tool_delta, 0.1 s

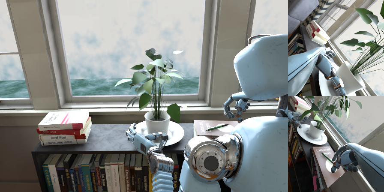R 386 423 823, 2 100 -4, -49 5 87, 26, tips 16 68 127, 25 110 128, 7 110 127, -9 63 72, -21 60 63. L 9 499 853, 53 6 85, 85 0 -53, 108, tips 16 -9 119, 25 -171 118, 7 -170 118, -11 -171 113, -27 -165 94. Camera 586, -1 36 93, 100 3 0

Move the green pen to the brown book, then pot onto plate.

R500500500500500500501t500501500i500500500m500500500r500501499l501500499 L499504480500500500500t500501499i500500500m500500500r500500500l499498497
